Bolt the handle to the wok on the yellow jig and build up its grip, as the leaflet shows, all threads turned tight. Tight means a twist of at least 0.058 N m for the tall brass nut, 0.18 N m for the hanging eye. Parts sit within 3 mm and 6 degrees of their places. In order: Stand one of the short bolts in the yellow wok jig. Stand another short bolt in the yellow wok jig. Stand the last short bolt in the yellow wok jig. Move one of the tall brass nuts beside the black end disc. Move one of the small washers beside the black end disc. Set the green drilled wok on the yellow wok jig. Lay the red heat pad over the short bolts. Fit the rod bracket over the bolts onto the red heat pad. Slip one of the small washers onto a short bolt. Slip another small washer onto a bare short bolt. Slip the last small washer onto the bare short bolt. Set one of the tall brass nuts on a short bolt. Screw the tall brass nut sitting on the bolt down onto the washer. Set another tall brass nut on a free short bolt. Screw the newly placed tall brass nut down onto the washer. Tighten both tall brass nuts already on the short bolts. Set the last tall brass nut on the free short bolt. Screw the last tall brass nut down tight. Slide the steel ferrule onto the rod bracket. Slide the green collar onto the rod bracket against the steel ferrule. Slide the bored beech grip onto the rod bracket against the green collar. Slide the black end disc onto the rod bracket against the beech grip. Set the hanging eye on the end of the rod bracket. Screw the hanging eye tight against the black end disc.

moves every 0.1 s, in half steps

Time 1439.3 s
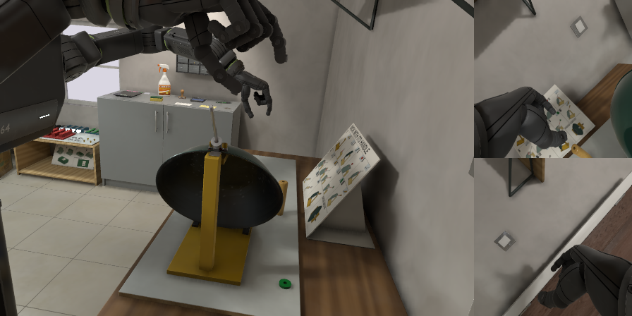C519 R503510342562578491577437489025t513513604i513565605m505536563r492534555l482533550e414538316 L517551487525597494406526522020t513483605i513438605m505463562r492467555l482467550e430510550

B518551500
B515544500
B511532500
B506517500
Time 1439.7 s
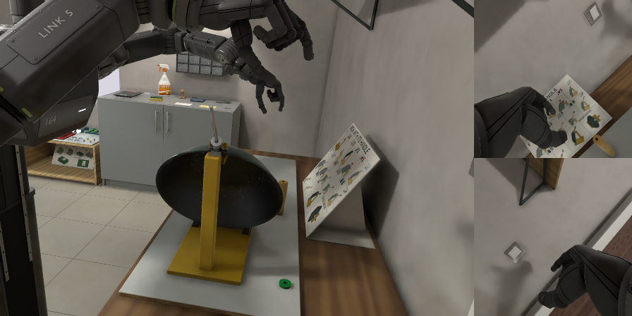C519 R514510364562578491577437489025t513513604i513565605m505536563r492534555l482533550e422538333 L527552508525597494406526522020t513483605i513438605m505463562r492467555l482467550e439510568

hold
hold
hold
hold
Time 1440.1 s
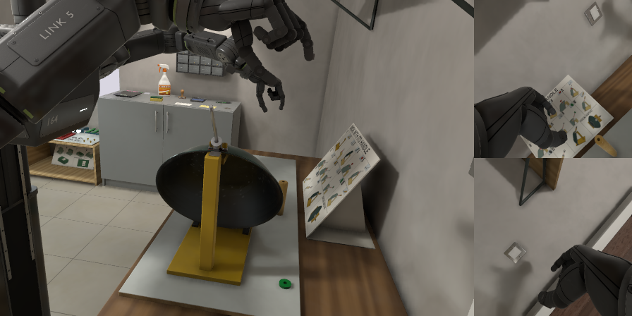C519 R514510364562578491577437489025t513513604i513565605m505536563r492534555l482533550e422538334 L528551508525597494406526522020t513483605i513438605m505463562r492467555l482467550e440510569

hold
hold
hold
hold
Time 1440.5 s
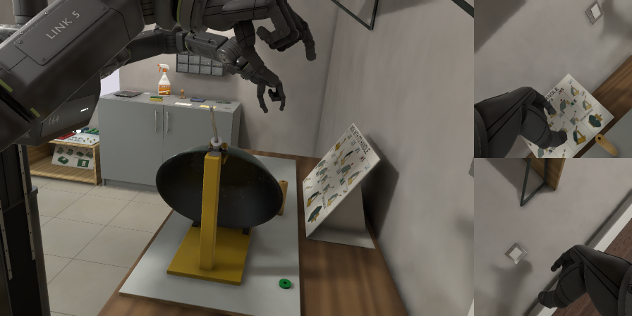C519 R515510365562578491577437489025t513513604i513565605m505536563r492534555l482533550e423538334 L528552509525597494406526522020t513483605i513438605m505463562r492467555l482467550e440510569

hold
hold
hold
hold
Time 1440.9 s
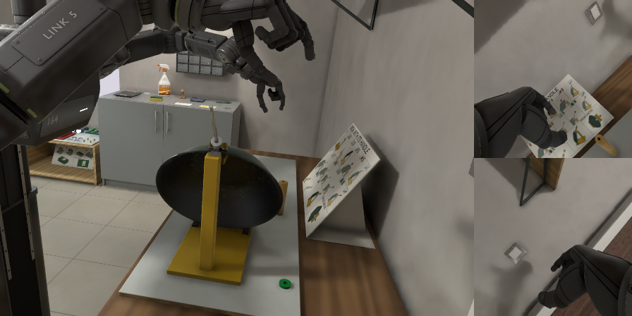C519 R515510365562578491577437489025t513513604i513565605m505536563r492534555l482533550e423538334 L528551509525597494406526522020t513483605i513438605m505463562r492467555l482467550e440510569

R503514508502498503500
R509534518506496508500
R518562531507492514500
R527582544511488519500
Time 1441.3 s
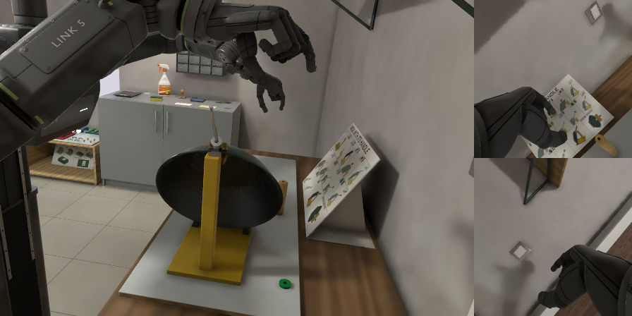C519 R516513366560579493579439489025t513513604i513565605m505536563r492534555l482533550e424539335 L528551509525597494406526522020t513483605i513438605m505463562r492467555l482467550e440510569

R533598553514486524500
R534606559515484526500
R533606564516484528500
R531606568516484528500
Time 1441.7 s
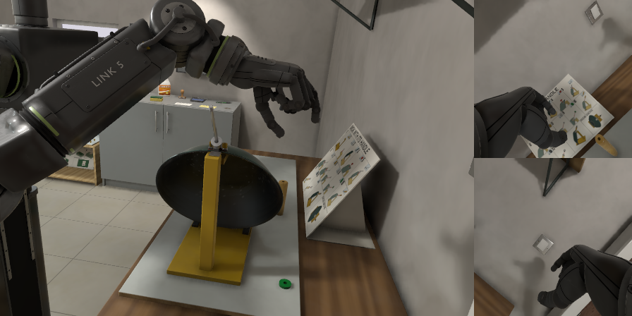C519 R522533377547588506588454492026t513513604i513565605m505536563r492534555l482533550e428545340 L528551509525597494406526522020t513483605i513438605m505463562r492467555l482467550e440510569

R528600575517486529500
R527600580517486529500
R525600582516486531500
R522604577516486528500e534530547
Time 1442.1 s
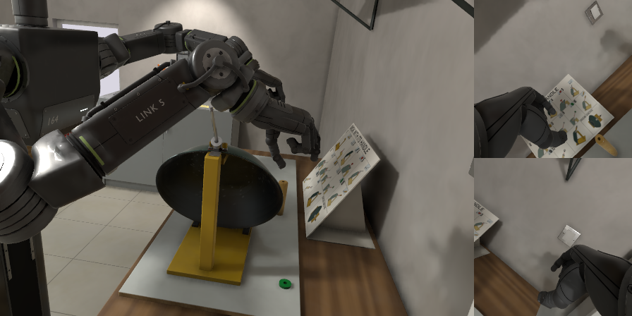C519 R526548389532593517595468496026t513513604i513565605m505536563r492534555l482533550e435551347 L528551509525597494406526522020t513483605i513438605m505463562r492467555l482467550e440510569

R519610569514488524500e525532541
R517614558511490519500
R514620550508490516500
R513622544509492513500
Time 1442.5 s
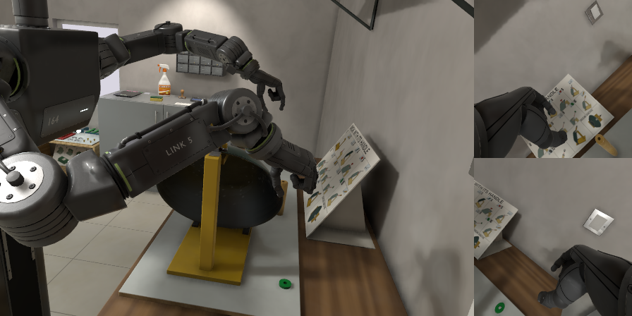C519 R530570402516595526599484501026t513513604i513565605m505536563r492534555l482533550e438557354 L528551509525597494406526522020t513483605i513438605m505463562r492467555l482467550e440510569

R512624540509492513500
R512626540508492512500
R514626539508492512500
R514626539508492512500
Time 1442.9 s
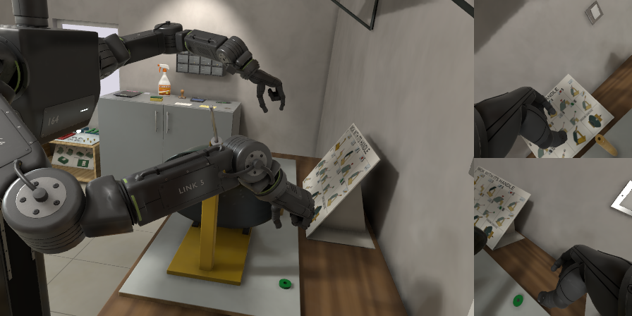C519 R533591409507595531599491506026t513513604i513565605m505536563r492534555l482533550e439565361 L528551509525597494406526522020t513483605i513438605m505463562r492467555l482467550e440510569

R514626539508492512500
R512624540508492512500
R511614534507492510500
R508602526506494508500
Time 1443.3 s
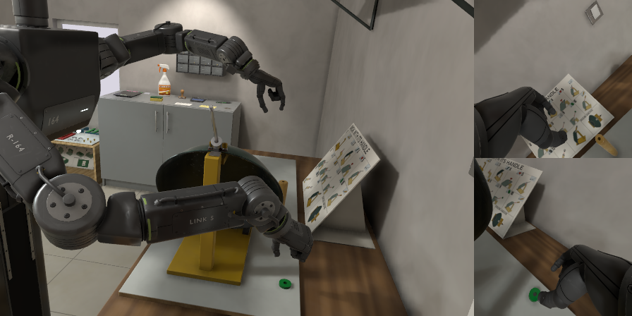C519 R535613416498593536599498511026t513513604i513565605m505536563r492534555l482533550e442570372 L528551509525597494406526522020t513483605i513438605m505463562r492467555l482467550e440510569

R503582515
R500562507
R498536501
hold
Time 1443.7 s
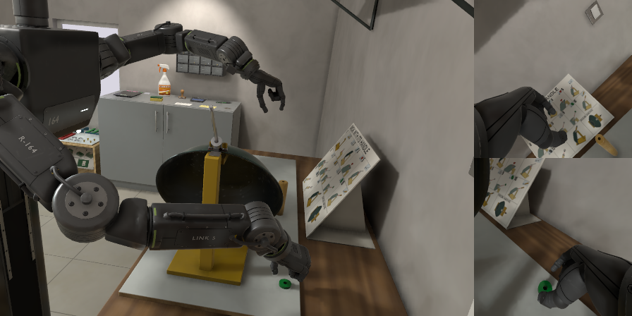C519 R536624418495593537599500512026t513513604i513565605m505536563r492534555l482533550e444572378 L528551509525597494406526522020t513483605i513438605m505463562r492467555l482467550e440510569

hold
hold
hold
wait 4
R496510498
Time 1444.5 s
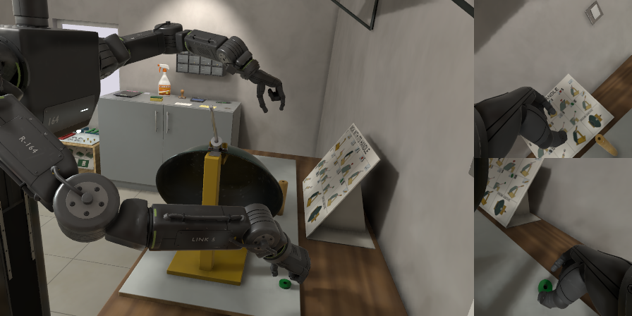C519 R536625418495593537599500512026t513513604i513565605m505536563r492534555l482533550e444572379 L528551509525597494406526522020t513483605i513438605m505463562r492467555l482467550e440510569

R498524497
R498532497
R496530498
R496518498
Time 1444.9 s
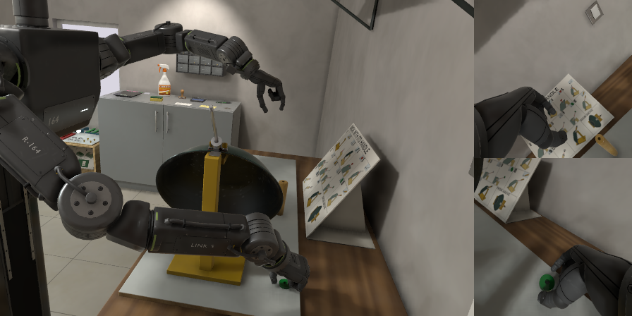C519 R536630418495593537599500512026t513513604i513565605m505536563r492534555l482533550e444573381 L528551509525597494406526522020t513483605i513438605m505463562r492467555l482467550e440510569

hold
R496502498
hold
hold
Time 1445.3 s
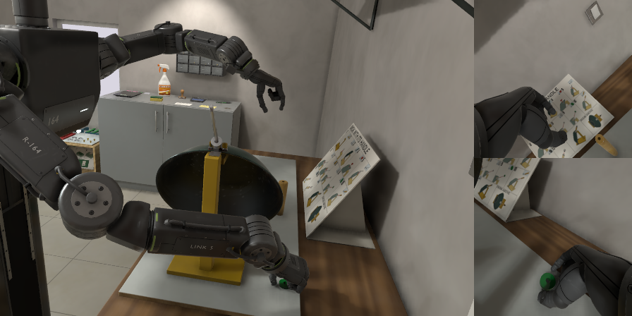C519 R536631418495593537599500512025t513513604i513565605m505536563r492534555l482533550e444573382 L528551509525597494406526522020t513483605i513438605m505463562r492467555l482467550e440510569

hold
hold
hold
Rt499502500i500499500
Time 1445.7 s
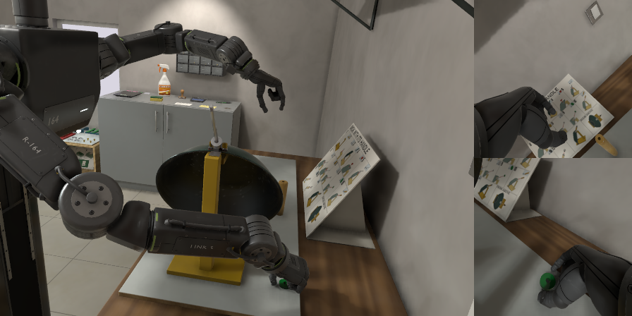C519 R536631418495593537599500512025t513513604i513565605m505536563r492534555l482533550e444573382 L528551509525597494406526522020t513483605i513438605m505463562r492467555l482467550e440510569

Rt500505500i500495500
hold
Ri500495500
Rt499505500i500495500
